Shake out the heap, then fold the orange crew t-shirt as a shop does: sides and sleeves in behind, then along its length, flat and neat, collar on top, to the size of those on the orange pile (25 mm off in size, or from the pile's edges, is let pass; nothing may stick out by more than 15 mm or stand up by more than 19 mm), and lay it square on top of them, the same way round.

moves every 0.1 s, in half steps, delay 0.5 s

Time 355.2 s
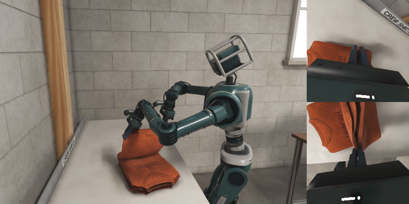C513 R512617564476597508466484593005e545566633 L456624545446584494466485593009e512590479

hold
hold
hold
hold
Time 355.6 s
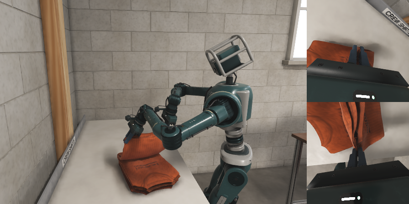C513 R514623559476596512467480592005e544567627 L458628540444583498467480592009e516592472

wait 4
R499500503
R498500505 L499500503 B499502500
R499500507 L497500508 B498503500
R499500507 L498500510 B497505500
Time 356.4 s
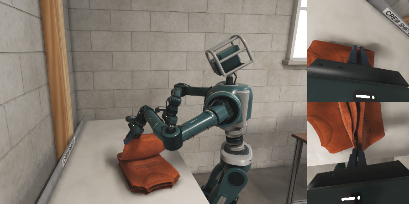C513 R514623559475596513467479592005e543568626 L458629540444583498467479592009e517593471

R498498510 L499500512 B497506499
R497498515 L496500513 B496507499
R496500518 L495500516 B495507499
R494500519 L496500518 B494508500
R497500520 L497498520 B494510500
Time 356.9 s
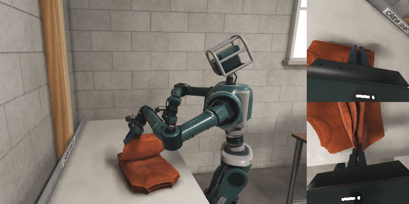C513 R514623559475596513467479592005e544568626 L458629540444583498467479592009e517593471

R496500522 L495500521 B494511499
R494500523 L494500523502498499500 B493512499
R493500526500498500500 L493500526 B493512499
R494500528e506492526 L494498528e489498526 B492513499
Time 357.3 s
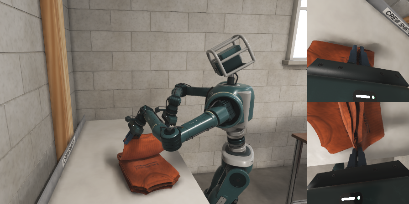C513 R514623559475596513467479592005e545568626 L458629540444583498467479592009e516594471

R495500530 L494500528e489496526 B492513499
R493498530 L495500530e490498525 B492514499
R493500530 L494498528 B492514499
R491500531 L493500530 B491515499
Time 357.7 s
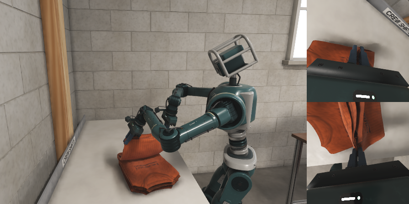C513 R514623559475596513467479592005e547568625 L458629540444583498466479592009e515594471

R494500532 L493500530 B491515499
R493500530 L493500530 B491515499
R493500530 L493500530 B491515499
R491500531 L493500530 B491514499
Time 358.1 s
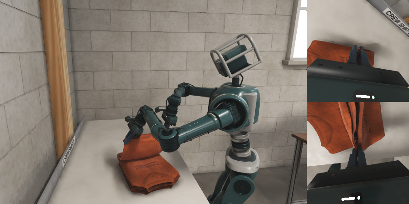C513 R514623559475596512467480592005e550567624 L458629540444583499467479592009e513594470

R493500530501498502500 L494498528 B492514499
R495500530 L494498528 B492514499
R495500530 L494500528500498500500 B492513499
R492500529 L492500524 B492512499
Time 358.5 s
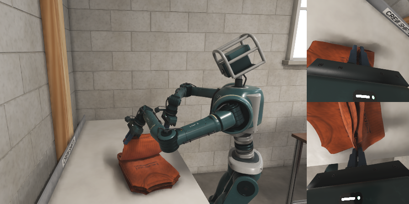C513 R514623558475596512467480592005e553567622 L458629540444583499467479592009e513594470

R493500526 L495500525 B493512499
R494500523 L494500523 B493512499
R495500521 L495500521 B494511499
R495498521 L497498520 B494509499
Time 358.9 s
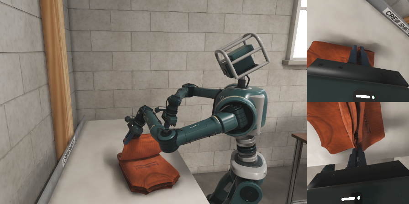C513 R514623558475596512466479592005e557567621 L457629539444583499467479592009e513594469

R497498520 L496498518 B495508499
R497500517 L497500515 B496507500
R497500513 L497500513 B496506500
R498500510 L497500511 B497505500
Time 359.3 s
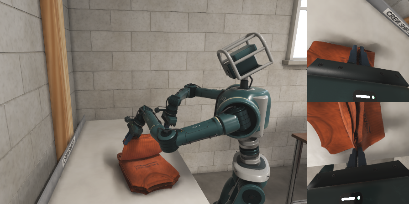C513 R514623558475596512467479592005e560567619 L457629539444583498466479592009e513594469

R499500507 B498504499
R498500505 L498500505 B499503500
L499502503
R499500503 L501500502 B499501500
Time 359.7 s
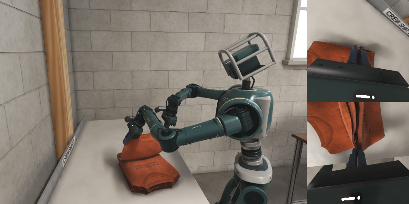C513 R514623558475596512467480592005e563568618 L457629539444583498467479592009e513594469

R500500504 L501498502
R500500504 L500498504 B499502500
R500500504 L498500505 B499502500
R498500505 L496502506 B498503500
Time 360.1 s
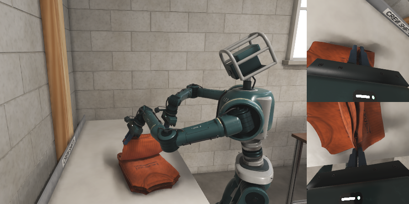C513 R514623558475596512467479592005e564568617 L457629539444583499467479592009e513594469

R497498508 L497500508 B497504499
R498498510 L498498510 B497505499
R498500510502498499500 L498498510 B497506500
R497500513 L497500511 B496506500
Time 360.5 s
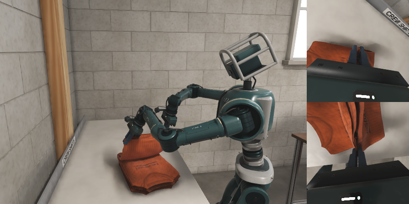C513 R514623558475596512467480592005e564568617 L457629539444583499467479592009e514594469

R497500515 L497500513500498500500 B496507500
R497498517 L499498516 B496507499
R496500518 L497498517 B496508499
R496500518 L495500516e498490514 B495508499
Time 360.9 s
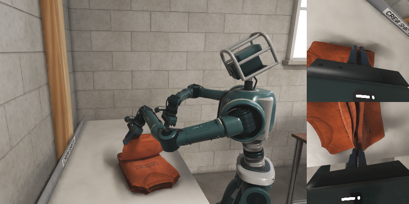C513 R514623558475596512467480592005e566568616 L457629539444583499467479592009e514594470

R496500518e507496510 L496500518 B494508500
R496498518e507494510 L496500518 B494509500
R495500521501500502500e511492512 L497498520 B495509499
R495502521e512496514 L494500519 B495510499
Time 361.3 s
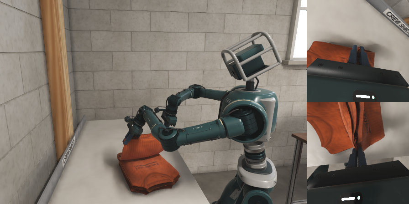C513 R514623558475596513466479592005e567568614 L457629539444583498466479592009e514593470

R495500521e512500514 L494500519 B494509499
R497496520 L497496520 B494509499
R498500519 L498502519 B494509499
R495500521 L495500521 B495510500
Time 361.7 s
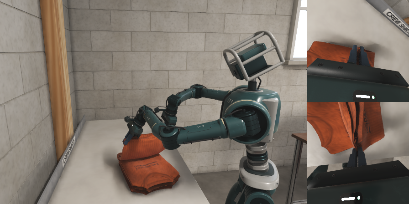C513 R514623558475596513467479592005e570567613 L457629539444583498466479592009e515591470

R494502519500498500500 L493502517 B495510500
R496500518 L496500518 B495509499
R497498517 L497498517 B495508499
R497500520 L498498519 B495508499
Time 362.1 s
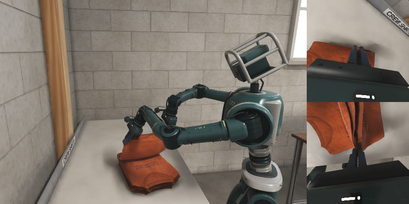C513 R514623558475596513467479592005e573567611 L457629539444583498467480592009e516591470

R496500518 L497500515 B495508500
R496500513 L496500513 B495507500
R497500513 L497500513 B496506500
R498500514 L497500513500498500500 B497506499
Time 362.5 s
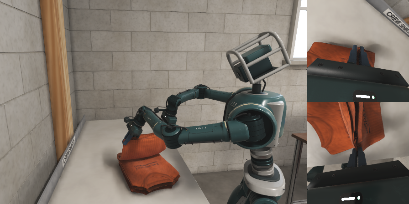C513 R513623557475596513466479592005e576567608 L457629539444583498467480592009e518590470

R497500513 L497500513 B497505499
R498500510 L497500508 B497505500
R499500507 L499498507 B497504500
R498498505 L498498505 B498503500
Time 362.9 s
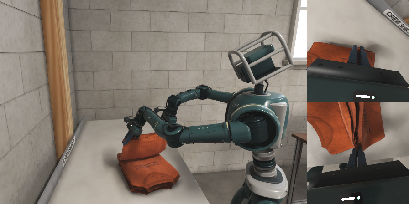C513 R513623557475596513466479592005e578568606 L457629538444583498467479592009e520589471

R498500505 L498500505 B499502500
hold
hold
hold
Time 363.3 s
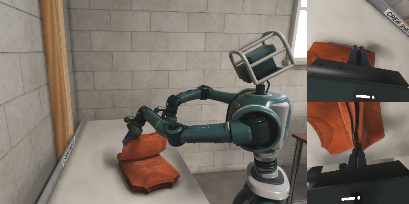C513 R513623557475596513467479592005e580568604 L457629538444583498466480592009e521588472

hold
hold
hold
hold
hold
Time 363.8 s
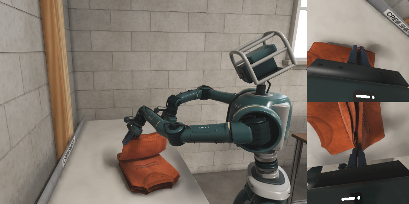C513 R513623557475596513467479592005e580568604 L457629538444583498466480592009e522588472

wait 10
R505504493503500501500 L504504494503500501500
R508508485505500502500 L507506487505500502500
R510510479508500503500 L509508482508500503500
R511510481508500503500 L509508482508500503500
R511510483508500503500 L509508482508500503500
R511510481508500503500 L510508484506500504500
R510510479508500503500 L510508484506500504500
R511510481508500503500 L509508482508500503500
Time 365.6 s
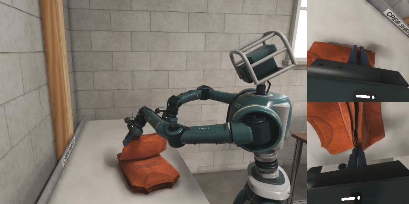C513 R514624556474596514467477592005e579568603 L458630537444583500466478592009e521589469

R511510483506500504500 L509508482508500503500
R511510481506500504500 L510508484508500503500
R511510481507500501500 L510508484506500504500
R511510481507500501500 L509508482506500504500
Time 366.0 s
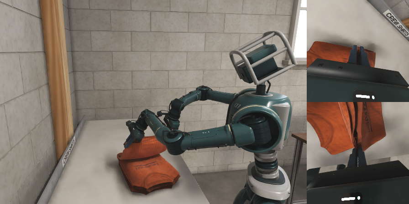C513 R516626552472594520467471590005e577568601 L460631533442581504467472590009e519593461

R511510481508500503500 L509508482507500501500
R511510481508500503500 L510506484507500501500
R511510481508500503500 L510506484508500503500
R510510484506500504500 L508508485506500504500
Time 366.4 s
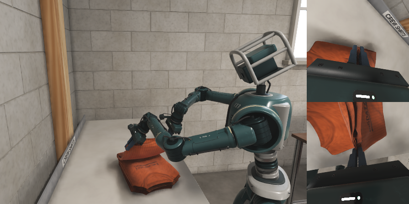C513 R518628548470592525468466589005e575569598 L462633530440580509468466588009e519597454

R506506490 L504504491
L504502498
hold
hold
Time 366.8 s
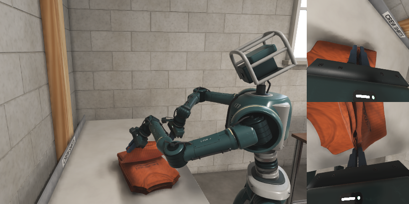C513 R521630544469590530469461586005e572569594 L464635526439578513468461587009e519600447

hold
hold
hold
hold
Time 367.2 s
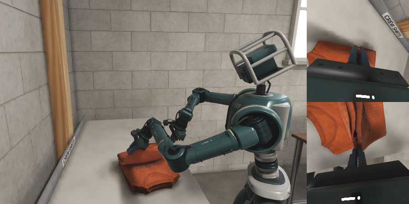C513 R522632542468589532469458585005e570570592 L465636524438577515469458585009e520602443

R500498500502500499500
hold
hold
hold
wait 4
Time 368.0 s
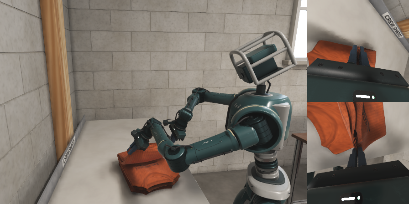C513 R522632542468589533469458585005e570570592 L465636524438577515469458585009e520602443

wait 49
R504510494504500503500 L502506495505500502500
R505518488506500504500 L504514491508500503500
R506522486508500503500 L503520487508500503500
R506522486510502502500 L503518489508502503500
R506522486508502503500e485504474 L503518489509502504500e506508472
R506520486508500503500 L506518490509502504500
R506520486508500503500 L505518488508500503500
R506522486508502503500 L506518490508500503500
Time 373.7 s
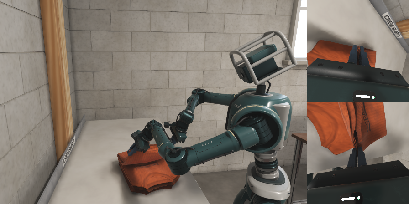C513 R522634540467588535470455584005e569571590 L466638523437576518470455584009e520603441

R506522486509502504500 L505520488508500503500
R507520487509500504500 L505518488508502503500
R506520486508500503500 L503518489508502503500
R506522486508500503500 L504518491509500504500
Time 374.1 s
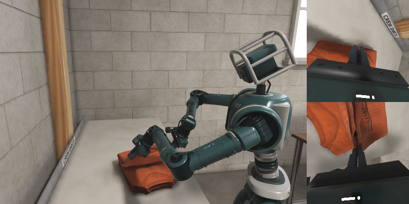C513 R524639537465585541471449581005e566572585 L466642521436573524472449581009e522605436

R505524488508500503500 L504520491509500504500
R505522488508500503500 L504520491508500503500
R506522490508500503500 L504520491508500503500
R506524490508500503500 L504522491508500503500
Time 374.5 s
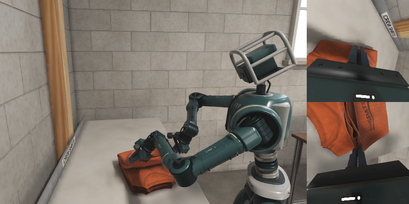C513 R525643535463581546473444578005e563575579 L467645518435570528473444578009e524608431

R505524488508500503500 L503522489508500503500
R505524488510500502500 L504520491508502503500
R503522489508500503500 L504520491508500503500
R504522491508500503500 L504522491506500504500e510508484
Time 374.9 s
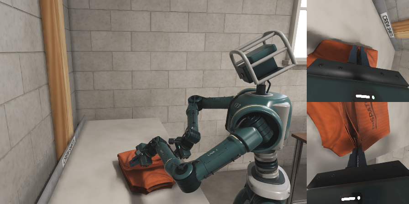C513 R526648532462578550474439575005e561579574 L468650517433567532474438574009e527611427

R506524490508500503500 L504522491507500505500
R506522490508500503500e496512471 L504520491508500503500
R504512494 L504512494
hold
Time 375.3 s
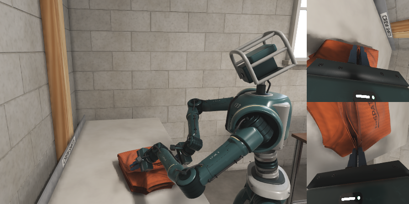C513 R527653530461573555475434571005e560583568 L469654515432564536476434571009e529614423

R500500500
hold
hold
hold
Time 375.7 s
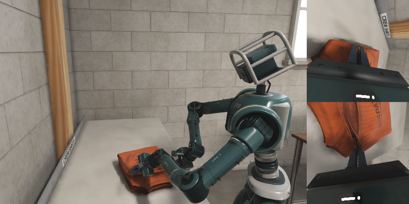C513 R528658528459570559477429567005e559586563 L470658513431560539477429567009e532616420

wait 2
R501508497503500501500 L501506497504500503500
R502514495505500502500 L502512495505500502500
R505516493508500503500 L503516492505500502500
R505514493 L502514495505500502500
R504516494505500502500 L502514495506500504500
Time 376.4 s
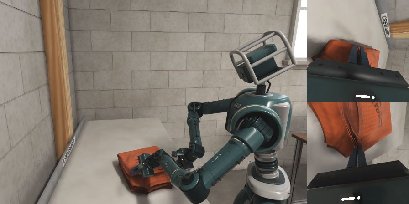C513 R528658528459570559477430567005e559586562 L470659513431560539477430567009e532617420

R503516492505500502500 L504516494506500504500
R503516492506500504500 L504516494505500502500
R504516494505500502500 L504514494505500502500
hold
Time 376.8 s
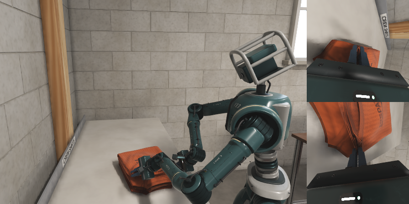C513 R529660527458567562478427564005e559588559 L471661512430558541478427565009e534618418

R504504498
hold
hold
hold
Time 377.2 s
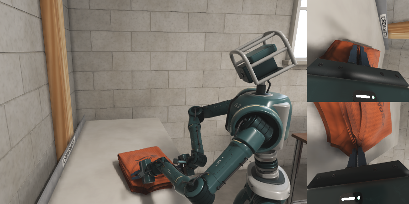C513 R529664525457563564479424561005e559591555 L471664511429555544479424561009e536620417

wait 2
L500502500
hold
R500500500500502500510
R498498501500502500503 L501498502
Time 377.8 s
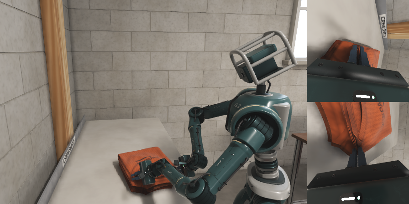C513 R529664525457563565479423561005e560592554 L471665510429554544479423561009e537621416

R499496503 L499496503500500500504
R497494504500500500503 L497494504
R497492504500500500511 L499494503500500500506
R497492504 L499494503
R497492504500500500506 L499496503500500500506
R499494503 L497494504
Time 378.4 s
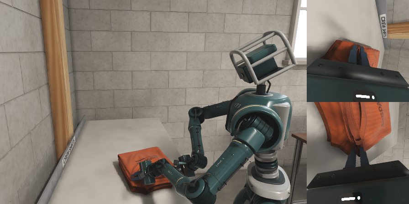C513 R529664525458563565479423561009e560592554 L472665510429554544479423561009e537621416

R502496499 L500496500
R505498488 L503496489
R507500478 L510498479
R510500475 L510500475
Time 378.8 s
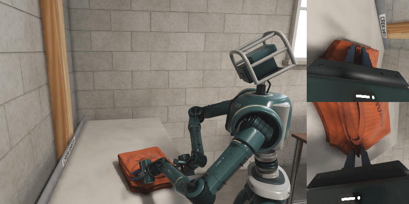C513 R529663526458563565479423561018e559591555 L471663511429554544479423561019e537621417

R511500477 L510502475
R511502477 L508500476e502488474
R510502475 L510502475
R510502475 L510502475
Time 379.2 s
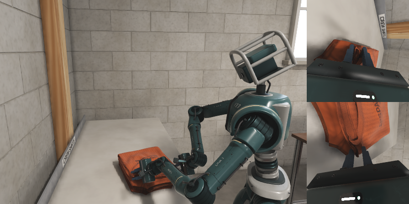C513 R529662525458563565479423561024e559591555 L471662510429554544479423561025e537620416

R510500475e501500475 L511502474
R510498472 L512500471
R512496467 L513496469
R514496466 L512494467
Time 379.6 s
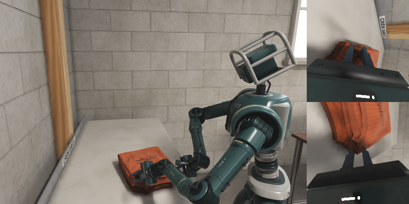C513 R531662520458563565479423561024e559593551 L474663505429554544479423561025e538619411

R510496472 L510496472
R506498486 L506498486
hold
hold
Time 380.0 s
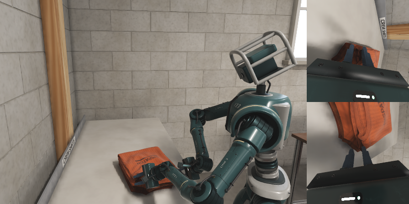C513 R533662514457563565479423561024e560593546 L476663499429554544479423560025e540617405

R500500500
R497494504497500499496 L499494503498502496495
R493478513491498496500 L501476511494504492500
R489464522487498493492 L502460517491506487492
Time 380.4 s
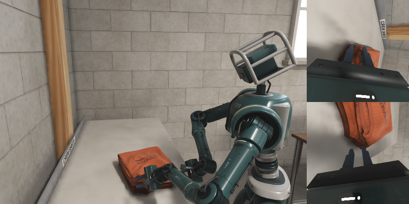C513 R536661509458563565479423561024e560594541 L478662494429554544479423560025e542615400

R486458525486496494500 L504454521489506483500
R485456523486496494496 L503454519489508483496
R487456522486498494500 L506454520489508483500
R485464528486498494497 L501462524489508483500e465468524
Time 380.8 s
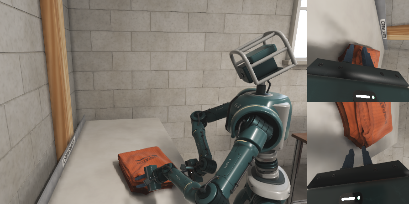C513 R536661509458563565479424561023e560594542 L478661494429555544479424561023e542615400

R478482540485500492500 L497482538490508480500e463478541
R473498552485502492500 L491500552489510479496
R469504558485502492500e515486569 L491506556489510479500
R470504556484500490493e518488567 L491504556489510479495
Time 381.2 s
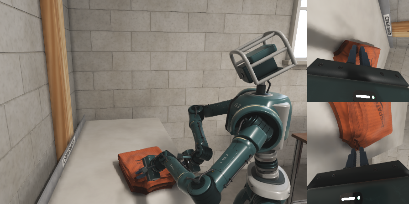C513 R533653514459572557474431568011e558588553 L479653498438565543474431568011e536608402

R472504555484502490500e521492563 L492504554488510477500
R474504547485502492500e520494553 L492502547490510480500
R485502528 L496500527
hold
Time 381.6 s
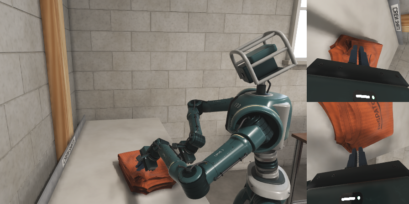C513 R529648522464580548471441575007e560583567 L478648505450577541470441575004e528604411

hold
hold
hold
R501520497 L501520497
